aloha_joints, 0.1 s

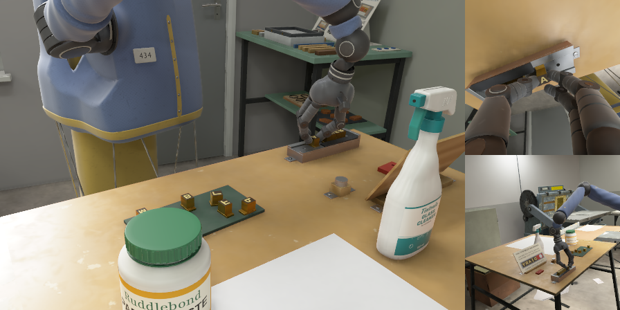R joints 120 4 -117 101 -53 42 -43, 615 166 56, -31 6 -95, -58 -80 14, 11, tips 0 -17 177, 15 19 179, -15 14 178. Torso joints 588. Base. Camera 1165 -745 456, -62 67 -41, 72 69 2
[2.089, 0.077, -2.051, 1.754, -0.926, 0.737, -0.754, 0.07, 0.000, -0.017, 0.177, 0.015, 0.019, 0.179, -0.015, 0.014, 0.178, 0.588, 0.000, 0.000, 0.000]

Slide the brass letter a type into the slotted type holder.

[2.089, 0.076, -2.051, 1.754, -0.926, 0.737, -0.754, 0.10, 0.000, -0.020, 0.177, 0.015, 0.021, 0.179, -0.015, 0.017, 0.178, 0.588, 0.000, 0.000, 0.000]
